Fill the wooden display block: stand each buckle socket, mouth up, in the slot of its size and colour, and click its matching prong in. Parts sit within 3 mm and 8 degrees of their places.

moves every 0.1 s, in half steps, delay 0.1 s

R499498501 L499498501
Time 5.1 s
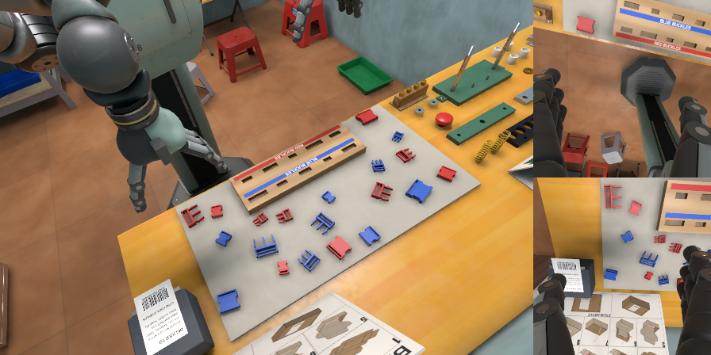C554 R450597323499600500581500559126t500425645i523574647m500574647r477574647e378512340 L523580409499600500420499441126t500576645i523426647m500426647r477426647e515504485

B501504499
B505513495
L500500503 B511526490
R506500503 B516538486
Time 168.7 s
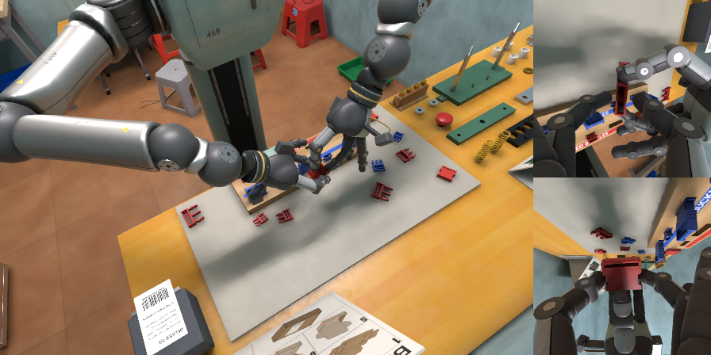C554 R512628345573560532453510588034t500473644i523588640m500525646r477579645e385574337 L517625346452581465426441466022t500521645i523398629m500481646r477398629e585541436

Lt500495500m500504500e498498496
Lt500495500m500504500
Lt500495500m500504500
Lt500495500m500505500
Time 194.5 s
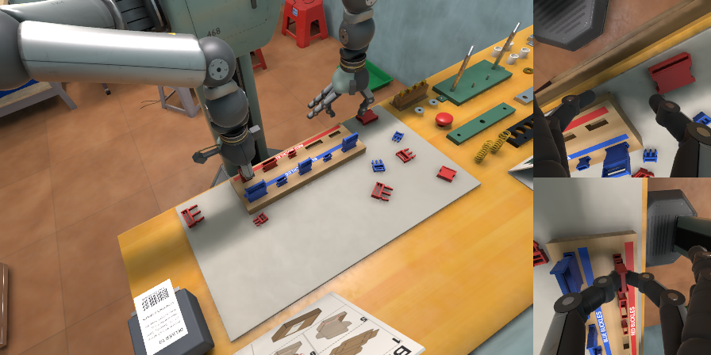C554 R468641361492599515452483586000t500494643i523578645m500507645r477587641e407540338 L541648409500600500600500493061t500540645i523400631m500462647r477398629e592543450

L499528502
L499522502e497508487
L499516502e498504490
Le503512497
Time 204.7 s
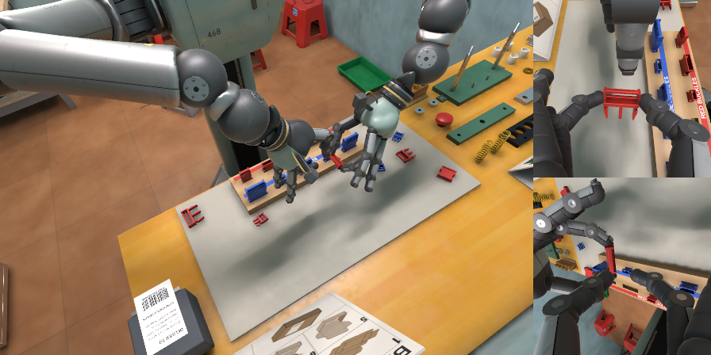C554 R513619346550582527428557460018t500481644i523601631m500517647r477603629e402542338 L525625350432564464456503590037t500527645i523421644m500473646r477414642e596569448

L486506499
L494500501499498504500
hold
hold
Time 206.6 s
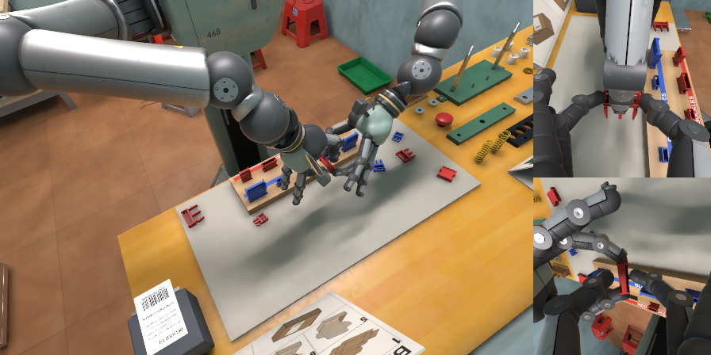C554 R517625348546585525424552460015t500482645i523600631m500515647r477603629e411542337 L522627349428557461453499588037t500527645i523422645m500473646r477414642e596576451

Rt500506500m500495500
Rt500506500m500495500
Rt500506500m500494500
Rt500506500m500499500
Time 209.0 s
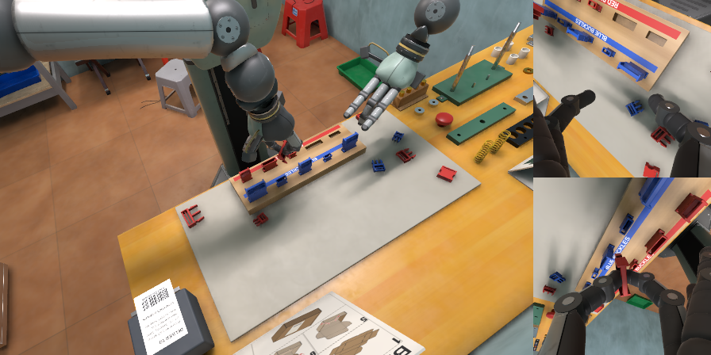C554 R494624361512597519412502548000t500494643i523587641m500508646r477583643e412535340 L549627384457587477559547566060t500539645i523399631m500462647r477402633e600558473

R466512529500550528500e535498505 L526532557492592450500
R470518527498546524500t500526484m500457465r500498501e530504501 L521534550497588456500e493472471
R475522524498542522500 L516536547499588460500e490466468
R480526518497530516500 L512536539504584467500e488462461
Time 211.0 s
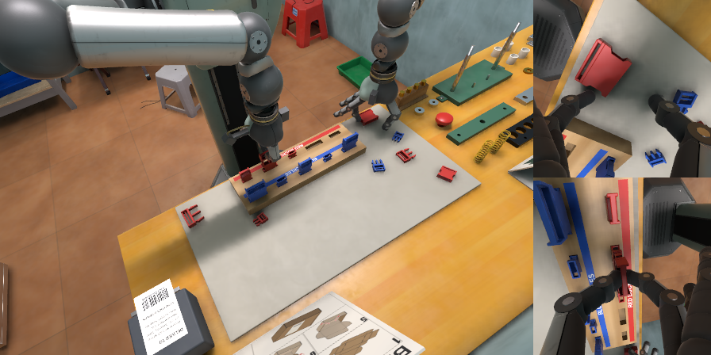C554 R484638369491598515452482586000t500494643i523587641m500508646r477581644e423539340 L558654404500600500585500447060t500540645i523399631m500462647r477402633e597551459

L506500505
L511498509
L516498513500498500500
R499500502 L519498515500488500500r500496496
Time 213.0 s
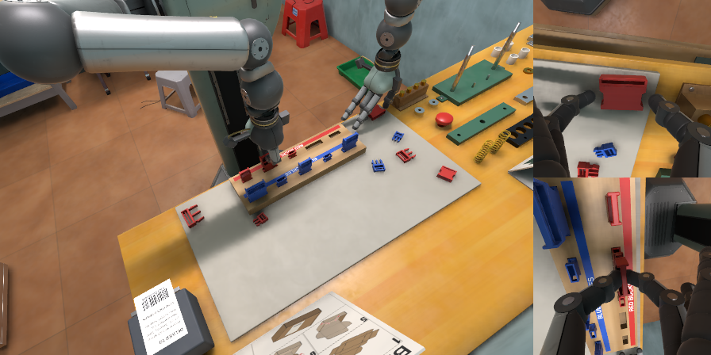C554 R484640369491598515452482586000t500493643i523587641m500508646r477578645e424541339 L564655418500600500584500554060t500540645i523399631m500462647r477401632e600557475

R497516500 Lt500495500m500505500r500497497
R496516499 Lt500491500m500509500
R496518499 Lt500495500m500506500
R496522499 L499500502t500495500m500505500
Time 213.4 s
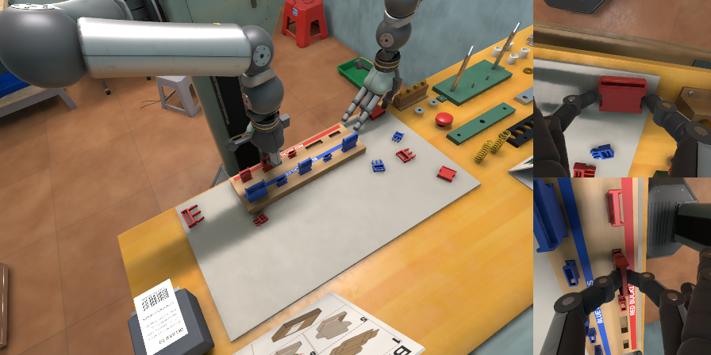C554 R484642369492598515452482586000t500494643i523587641m500508646r477578645e425542339 L564655418500600500583500555052t500535645i523399631m500465647r477401632e600557475

Rt500526483m500457467 Lt500496500m500505500
R496518502 Lm500505500
R496510502 L498498499t500495499i500499499m500509499r500497498
R496502502 L500496500t500490498i500502502m500517496r500501500e498492496
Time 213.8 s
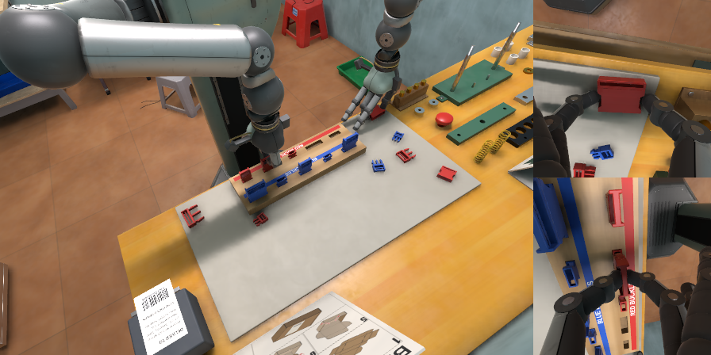C554 R484643369491598516452482586000t500494643i523587641m500508646r477578645e425543338 L564655418500600500583500555048t500532645i523399631m500467647r477401632e600557475

R497496500 L500490500t500485496i500506505m500525493r500504503
R497492500 L497482500i500508506m500523493r500506505
L496476502t500483496i500508506m500523494r500506505
R496494502 L496474502t500484496i500507505r500507505
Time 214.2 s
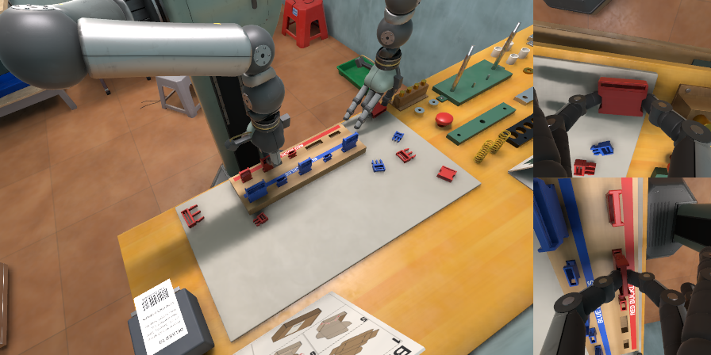C554 R484642369491598516452482586000t500494643i523587641m500508646r477578645e424542339 L565653418500600500583500555042t500531645i523405636m500471646r477404635e600556475

L497476500t500485496i500507504m500521494r500506504
L499480502i500506504m500521494r500506504
L499488502t500486497i500506503m500520495r500506504
Lt500487497i500506503r500506503
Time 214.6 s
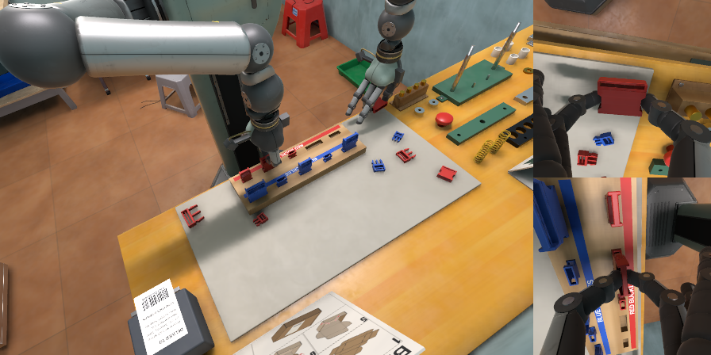C554 R484641369491598515452482586000t500494643i523587641m500508646r477578645e424542339 L565649418500600500583500555042t500530645i523413641m500470646r477411640e599554477

L497498500i500504502m500519495r500503502
Li500505502r500502501
L497496500t500488497i500504502m500518495r500503501
R497502500 L495482496i500504502r500501501
R497506500t500520488m500465477 L492466488500502500500i500503501r500502501
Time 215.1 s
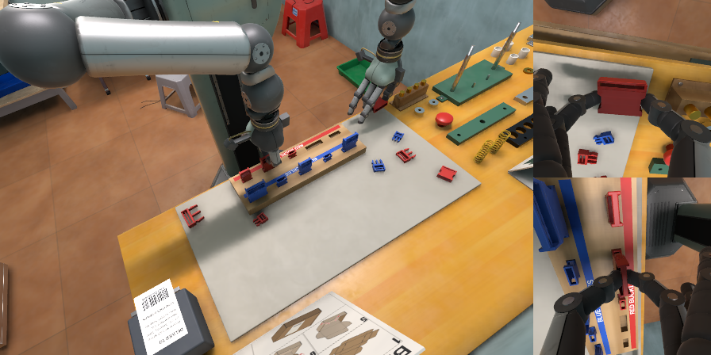C554 R484641369491598515452482586000t500494643i523587641m500508646r477578645e424542339 L565648418500600500583500555042t500530645i523420644m500470646r477417643e599554477

R497506500t500507496m500487494 L485458477500512500500r500502501e493464477
Rt500499500m500500501 L478456467500522500500r500498499e488448461
R497502500m500501500 L473458454497532503500r500499499e488454461
R497500500t500499500 L467462445495540509500e491470467
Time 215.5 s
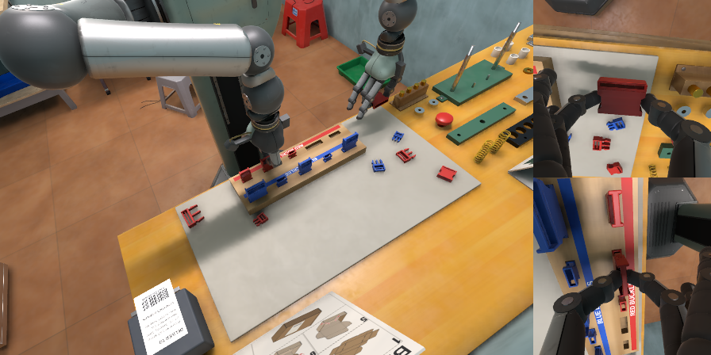C554 R484642369491598515452482586000t500493643i523587641m500509647r477578645e424543338 L562640413500600500588500548042t500530645i523423645m500470646r477418644e598547472

R497496503m500500499 L464466440490546515500r500499499e491484472
R497488503t500497500m500501499 L461468434486548517500r500501500
R499474502t500492500i500505497m500506499r500508496 L457472429481550520500r500503501
R498464499t500488501i500508494m500508499r500514492 L454476427478552524500
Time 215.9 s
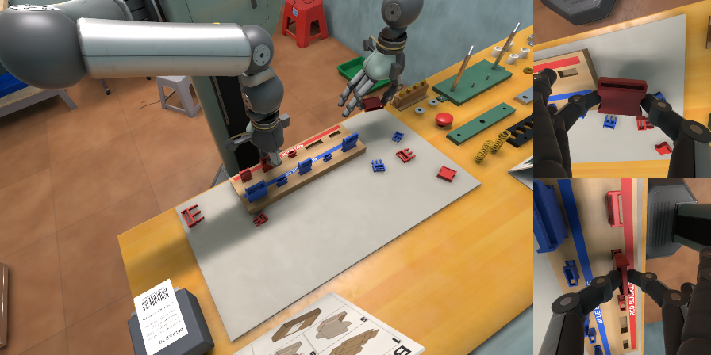C554 R484641369491598515452482586002t500491643i523587641m500511647r477578645e424542339 L554633400490599495598511516042t500530645i523423645m500470646r477417643e596542466

R504456495501498498500i500511491m500506500r500516491 L455478425474552523500r500504501
R509452486501490496500t500495502i500510492m500502501r500513491 L454482424471550523500
R519446474504464483500t500496501i500508493m500503501r500512491e474468510 L454484424465550523500
R527444463507438467500i500505496r500505496e454474506 L453488425464548522500
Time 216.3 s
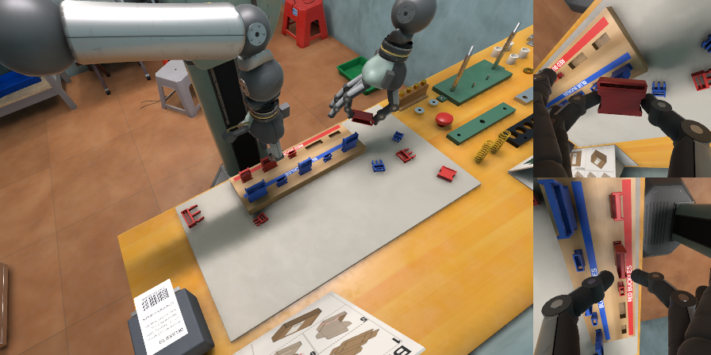C554 R485633368492599516449483584019t500481644i523597634m500518646r477594636e422537340 L544628383469594485593527475042t500530645i523423645m500470646r477422645e596545461

R536444452504422454500e442486502 L453490428461546520500
R544446446500416443500i500502499r500504497e434498498 L453492428458544520500
R551456444492414440500t500499500r500504496 L455496435458540517500
R557464443485414436500r500504496 L457500439456536516500
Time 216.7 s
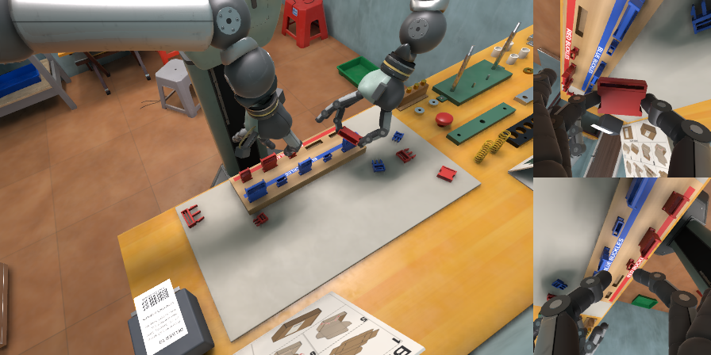C554 R494621358514597521411503545023t500479645i523602629m500520647r477599633e410533341 L535626366448582474573527437042t500530645i523423645m500470646r477422644e596550456

R559478450478418438500 L459502446457532512500
R558492460475424441500i500501499r500502498 L463506454461528510500
R550510479475440451500 L466510462468520510500
R539524493477456465500 L470512473476514511500
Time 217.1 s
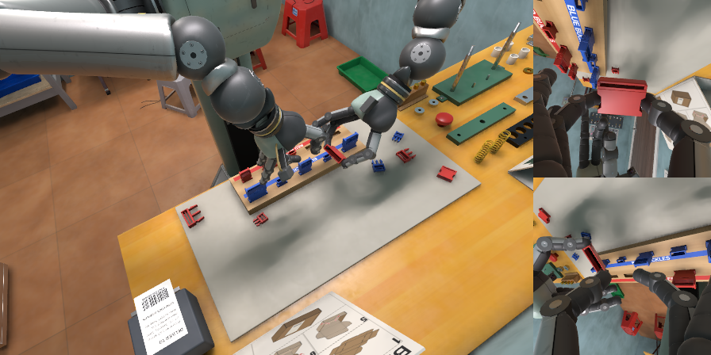C554 R508616347542587526413547483024t500478645i523601630m500520647r477599633e402538339 L526626354434567466552509415042t500530645i523423645m500470646r477422644e595557450

R520518501487476481500 L482506488
Rr500505495 L494500498496500502500
hold
hold
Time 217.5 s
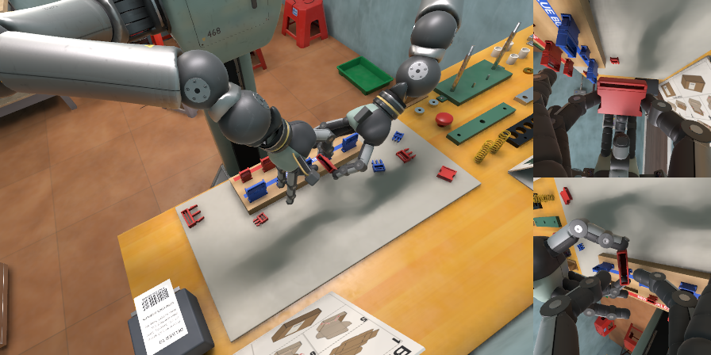C554 R513619346550582528428557461024t500478645i523601630m500520647r477597634e402542338 L522628349429560464547502412042t500530645i523423645m500470646r477422644e595561448

R505510509500500500500e511500499
R513522513
R513524513 L500500503
R510518510
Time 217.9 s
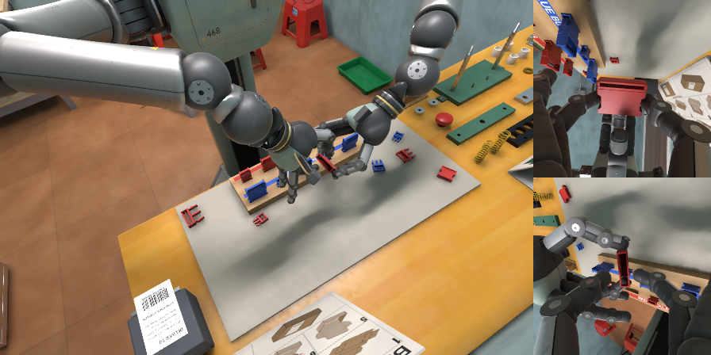C554 R514621347550582528428557461024t500478645i523601630m500520647r477598633e404543337 L522628349429560463547502412042t500530645i523423645m500470646r477422644e595561448

R505510507
R503506503t500502500m500498500
R502504504t500505500m500494500
hold
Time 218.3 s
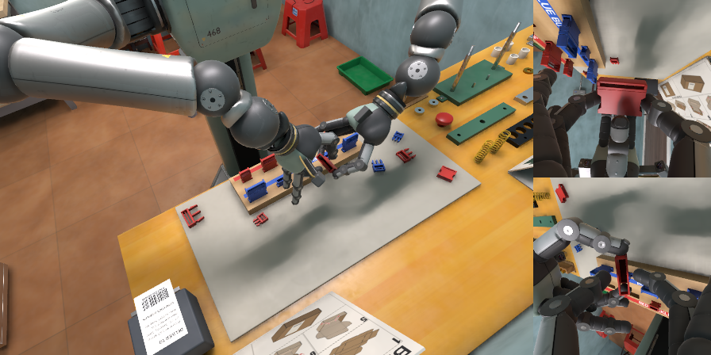C554 R516625348550582528428557461024t500478645i523601630m500520647r477598633e406544337 L522628350429560463547502412042t500530645i523423645m500470646r477422644e595561448

R500500503t500505500m500494500
Rt500505500m500494500
Rt500505500m500499500
Rt500505500
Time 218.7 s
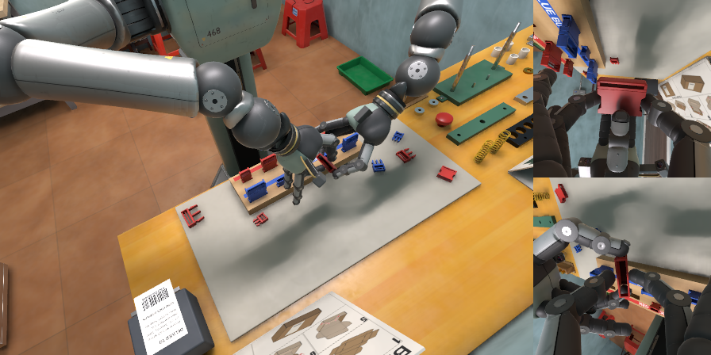C554 R517625349550582528428557461012t500484645i523601630m500514647r477598633e406545337 L522628350429560463547502412042t500530645i523423645m500470646r477422644e595561448

Rt500501500m500497499
Rt500511495i500499500m500478490r500503497 Lt500491498m500514497
R499498502t500522488i500497503m500462477r500501500 L499496502t500497499m500505499
R499496502t500530481i500494505m500454465r500497502 Lt500501500m500499500
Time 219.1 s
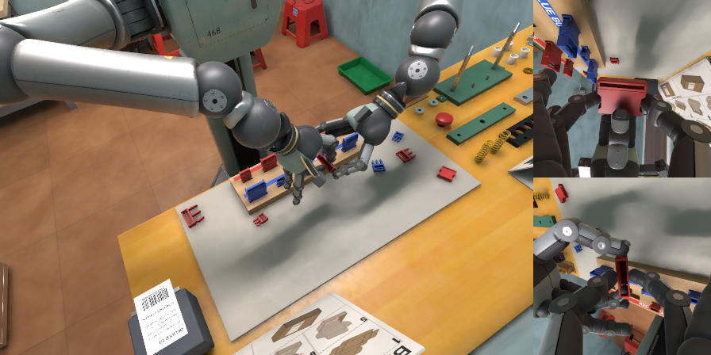C554 R517625349550582528428557461009t500486645i523601631m500513647r477598633e406545337 L522628350429560463547502412043t500530645i523423645m500470646r477422644e595561448

R496496502i500494505m500455467r500495504 L505492504
R493500502i500493505r500494505 L512488507t500501500
R484504510502502501500t500528483i500494504r500493505 L527484517t500501500m500500499
R477504522503510505500i500496503r500495503 L544478525t500503500i500497499m500499500r500497499
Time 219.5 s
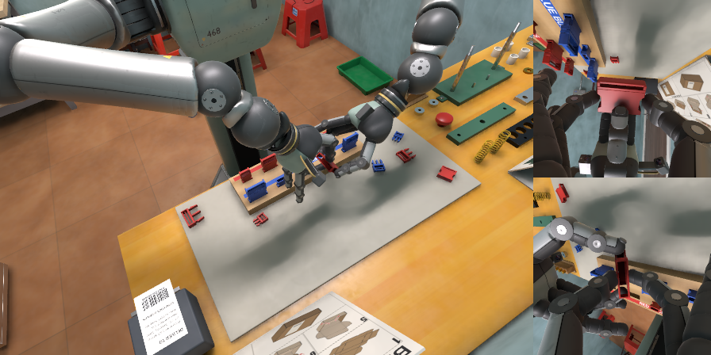C554 R516625349550582527428557461006t500488644i523594637m500512646r477594637e406544337 L523627350429560464547502412048t500532645i523423645m500466647r477422644e596561449

R482500542510532516500i500495503r500497502 L559476532508494499500t500507500i500489495m500495500r500490495e510476542
R489500561517554530500i500495503r500496502 L571474540521486496500t500498500i500475484m500501500r500476485e504472537
R496502571518568538500i500497502r500495503 L580476544539472490500t500495500m500505500e500460531
R499504577516578541500i500497501r500496502 L587482548557458484500t500495500m500505500r500485489
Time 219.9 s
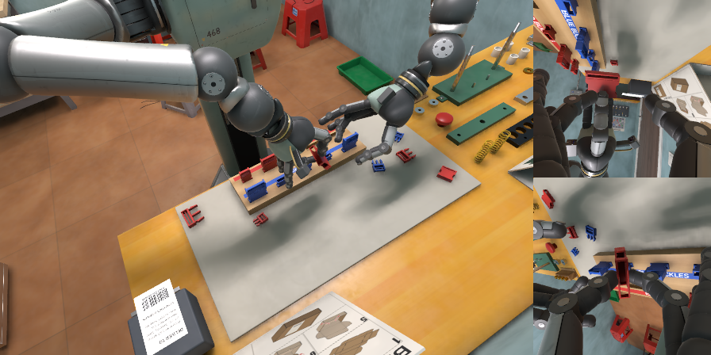C554 R513626357546586523415550483006t500488644i523587641m500512646r477588640e406543337 L535622357431563464552508415053t500535645i523412640m500465646r477413640e598557458

R502508579511584540500i500497501r500496502e602464521 L590498548564446475500t500495500m500505500
R504512581508588538500e615464529 L586516544565440468500t500499500m500501500
R504520578505588532500i500496502r500497502e622476537 L566546533562434462500t500495499i500501501m500507499r500501501
R503526572501586527500i500495502r500497501 L539574519554430459500t500499500i500499500m500501500r500499500
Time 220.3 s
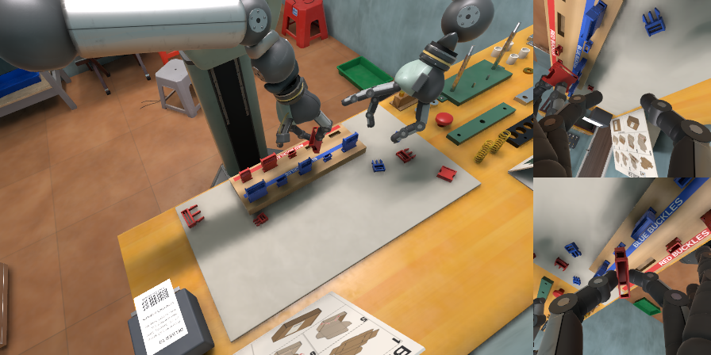C554 R513628373528596507412523542005t500488644i523583643m500512646r477583643e427536341 L555622367455586476581528449042t500530645i523398629m500470646r477398629e596546460

R502534561501580521500 L506584502545428457500t500498500m500503500
R501538547499568514500 L480580489536432459500t500500501m500500501
R500540531498540509500i500498501r500497501 L467568483524444468500
R499536517500514503500 L466552485513458477500e454514414
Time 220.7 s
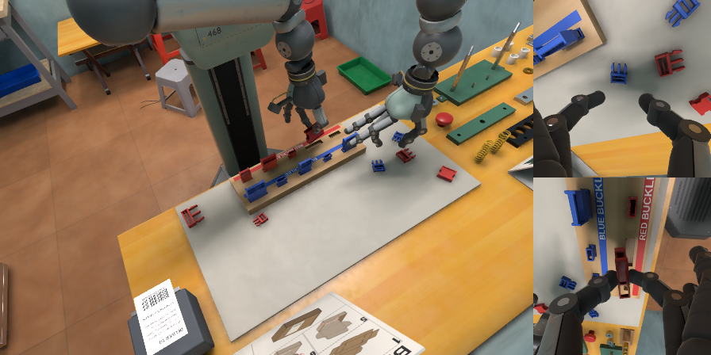C554 R514635385512599494447511584005t500488644i523578645m500512646r477580644e449537349 L559639369489599494599511505037t500528645i523398630m500473646r477397629e588544440

R497522507 L481526492506478489500e473506454
L491508498501492496500
Li500498498
L497498503
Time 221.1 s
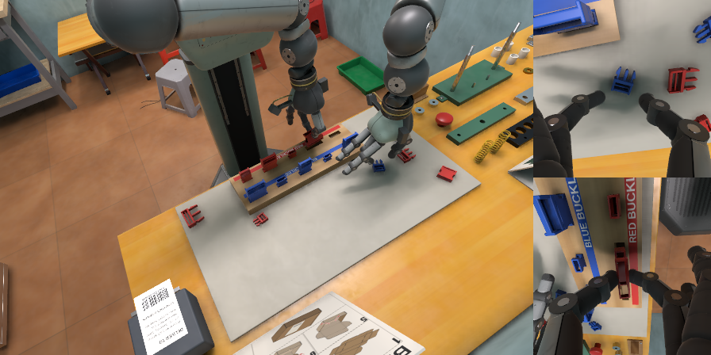C554 R513641387511599494452511587005t500488644i523577645m500512646r477578645e453540350 L555647367500600500597500525038t500528645i523399631m500473647r477397629e583546429

Lt500501500
Lt500507502m500493502
Lt500522504m500478504
Lt500538502m500465502
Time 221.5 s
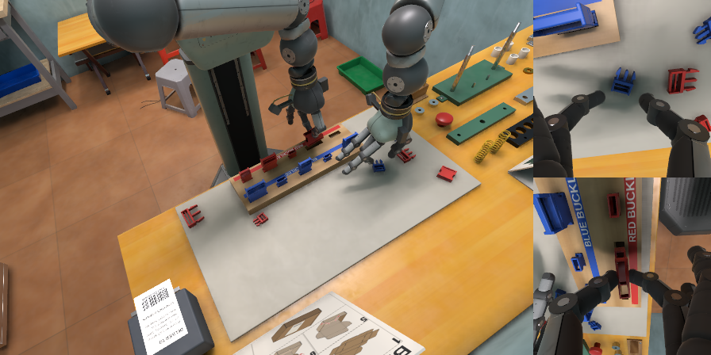C554 R514641388511599494452511587005t500488644i523577645m500512646r477577645e453540350 L555647367500600500597500525040t500529646i523399631m500472647r477397629e583546429

Lt500538499m500464499
Lt500529496m500473496
Lt500518495m500484496
Lt500507498
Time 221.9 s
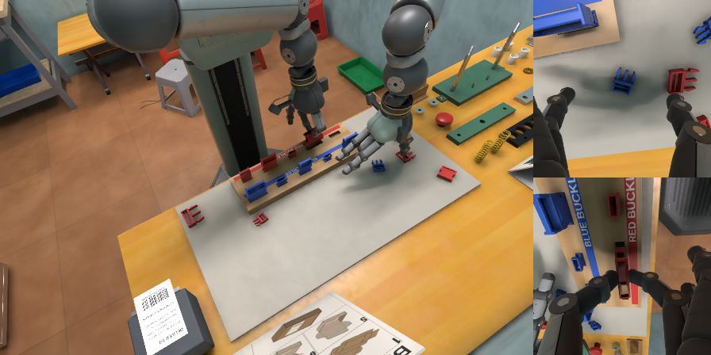C554 R514641388511599494452511587005t500488644i523577645m500512646r477577645e453540350 L555647367500600500597500525115t500566648i523399631m500434649r477397629e583546429

Lt500505499
Lt500503499
R499500502497502500500 Lt500499499i500498498m500502500
R500504500496502502500 Lt500495499m500506500
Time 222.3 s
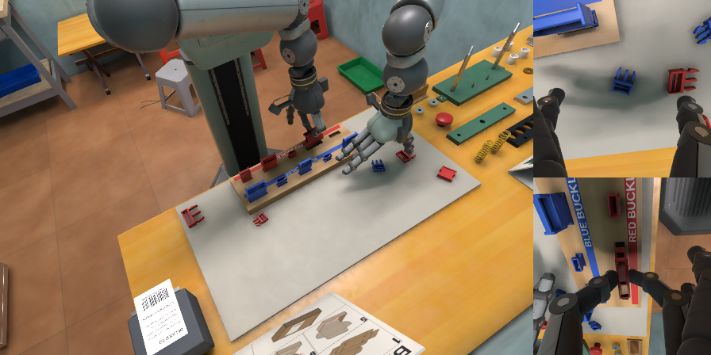C554 R513641388511599494452511587005t500488644i523577645m500512646r477577645e453540350 L555647367500600500597500525126t500575646i523399631m500427647r477397629e583546429

R500508500495502503500 Lt500491499m500509500
R498510499 Lt500490500i500498498m500511500
R497508500 Lt500490500m500511500
R493504502 Lt500491500m500511500
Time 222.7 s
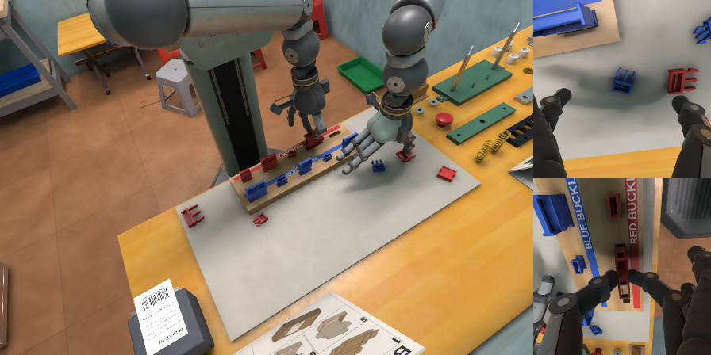C554 R514642387509599490453513588005t500488644i523577645m500512646r477577645e456541352 L555647367500600499597500525113t500566645i523400631m500436647r477397629e583546429

R489502504 Lm500511500
R493504502 Lt500494500m500511500
R498506499502500501500 Lt500494499m500511498
R503506497510498510500 Lt500493500m500511494
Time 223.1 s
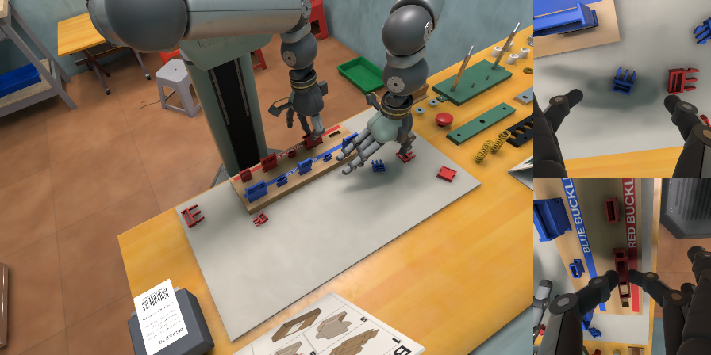C554 R513644387509599490453513588005t500488644i523577645m500512646r477577645e456541352 L555647367500600500597500525091t500558645i523400631m500449647r477397629e583546429

R504504495514498514500 Lt500492500m500511490
Lt500491500m500511487
R498500499503500503500 Lt500491497m500510489
Lt500491493m500509493
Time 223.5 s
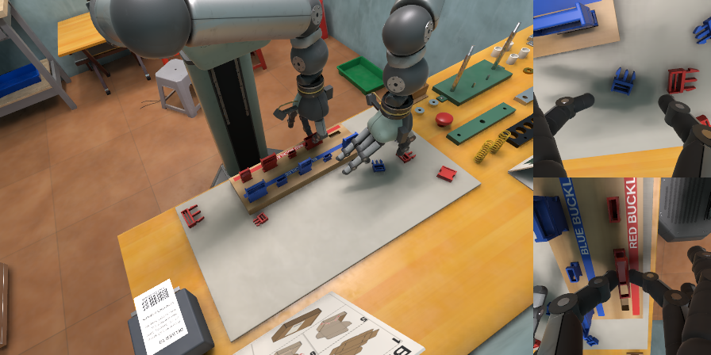C554 R514645387502600497452503588005t500488644i523577645m500512646r477577645e456543351 L555647367500600500597500525069t500550645i523400631m500464637r477397629e583546429

Lt500491490m500503497
R499498502 Lt500491488m500503499
Lt500490489
Lt500490492
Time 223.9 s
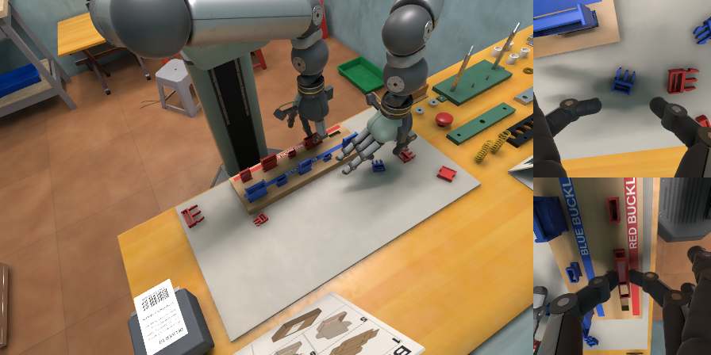C554 R514645387502600498452503588005t500488644i523577645m500512646r477577645e456543351 L555647367500600499597500525049t500538637i523400631m500471631r477397629e583546429

Lt500499502i500498498m500504499r500501501
Lt500500504i500501500m500509497r500504503
Lt500504501i500497498m500500501r500501500
Lt500498497m500498501r500499499
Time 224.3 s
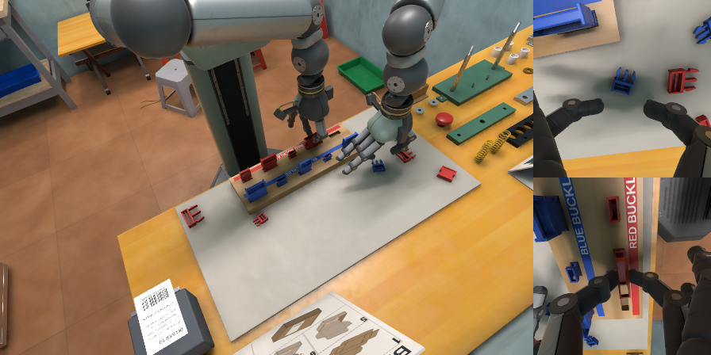C554 R514645387502600498452503588005t500488644i523577645m500512646r477577645e456543351 L555647367500600500597500525039t500532632i523401632m500475630r477398630e583546429

hold
Lt500497498
Lt500498499m500499500
Lt500498500i500498498
R497498500502500501500 L499500502
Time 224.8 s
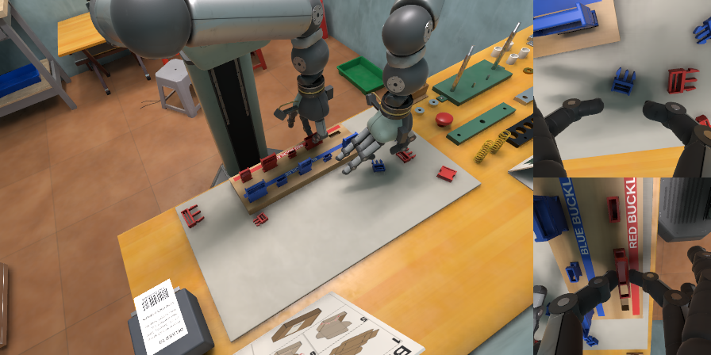C554 R514645387502600498452503588005t500488644i523577645m500512646r477577645e456543351 L555647367500600500597500525039t500530629i523399631m500474631r477397629e583546429

R500502497508500506500 L499512502
R502508494517500511500t500521489m500463477 L499526502
R502508494514500509500t500507497m500486494 L500534500502498501500i500497497
Rt500499500m500500501 L500534500
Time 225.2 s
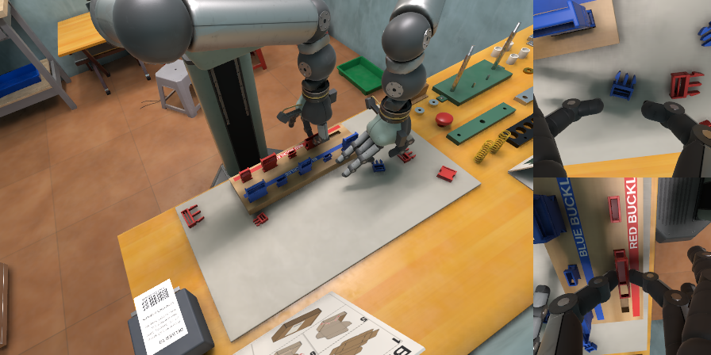C554 R514646386496600505452494588006t500488644i523577645m500512647r477577645e456545351 L555651367500600500597500525038t500529629i523399631m500473631r477397629e583548429

R496500502m500501500 L499532502
Rt500499500 L496530502
R497494500m500500499 L497524500
R498486499t500497500m500502499 L498516499t500498500i500498498m500502500
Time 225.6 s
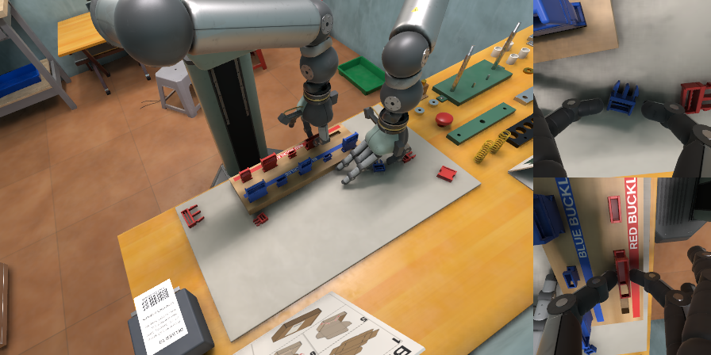C554 R514646386496600506452493588010t500486644i523577645m500515647r477577645e456546350 L556658367500600500597500526038t500529629i523399631m500473631r477397629e583552427

R499474502t500492500i500508496m500506499r500508496e496480505 Lt500495500m500505500
R499466502t500490500i500516491m500507499r500516491 L497498503
R497464500t500493501i500519489m500505500r500517491 L497496503m500505500
R495468496t500500501i500519487m500498500r500519487 Lt500497499m500505500
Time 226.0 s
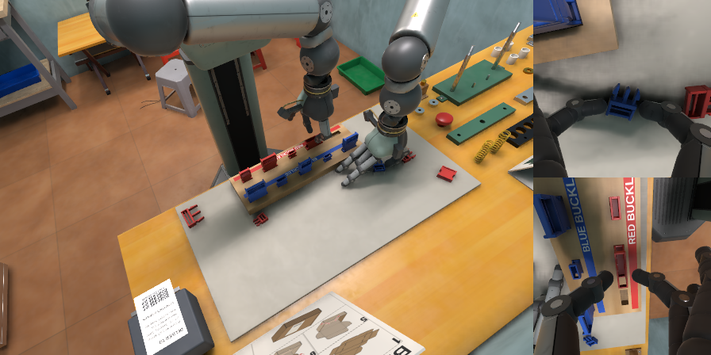C554 R515640386496600506452493588023t500479644i523587640m500520646r477587640e456542351 L556659367499600500597500526031t500526629i523400631m500477631r477397629e583554427

R493468489501494498500t500506499i500511492m500491498r500511492 Lt500497499
R491466482501488496500t500500501i500506494m500500501r500507494
R492462475502476491500t500502500m500499500 L497496500t500500499i500498498m500503499r500501501
R490462471504464485500t500508497i500500499m500489496r500500499 L497494500t500497498i500501500m500508496r500505504
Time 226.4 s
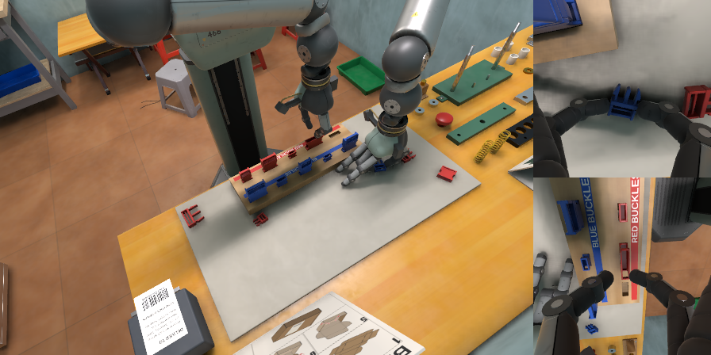C554 R514633383498600506447493584018t500481645i523601631m500517646r477601630e452538350 L556659367499600500597500526026t500524629i523400631m500480631r477397629e583554427

R488462464505456481500t500501500i500503497m500499500r500501499 L497490500t500494497i500504503m500513493r500506505
R486462460504454480500t500505499i500503497m500493498r500499500 L497484500t500492496i500506504m500513493r500506505
R488462454502452476500t500497502m500506503r500504496 L494470501500502500500t500491496i500505504m500514494r500506505
R487464453501452473500i500504496r500504496e421488480 L491456498500506500500i500503502r500506505
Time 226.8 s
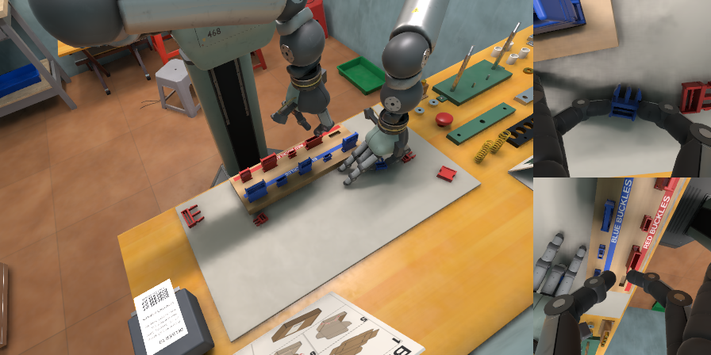C554 R512625375509599511422500562010t500484644i523598633m500512645r477599632e439534346 L556657367500600500597500526024t500524628i523408638m500482630r477403634e583553427

R486466450500450472500t500497501i500504496m500505502r500504496 L482442493496518505500t500491497r500507505
R486466447498450470500 L470434489491534511500i500501500r500507504
R488470449496450471500r500504496 L459434484484546520500t500492497i500503502m500512494r500506504e512472533
R489472447494452469500i500504496r500504496 L450436480478552531500t500493497i500505503m500511494r500506504
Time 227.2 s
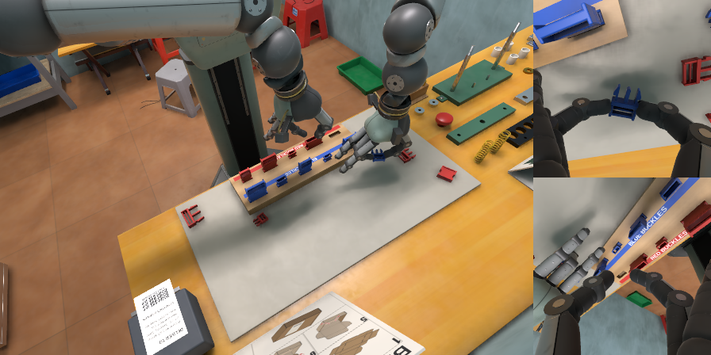C554 R510618364525595518406519530017t500482645i523598633m500516647r477599632e421532342 L551644364493600496599507508023t500523629i523411640m500482630r477411640e584547430

R492476447491452467500r500504496 L442440476468558536500t500494498i500505503m500510495r500507504
R496482448490454468500 L436448471460560537500t500495498i500503501r500504502
R499490450488458470500 L432458470453558536500i500502501m500509496
R502498453486458470500i500504496 L430466469448554535500i500503501r500502501
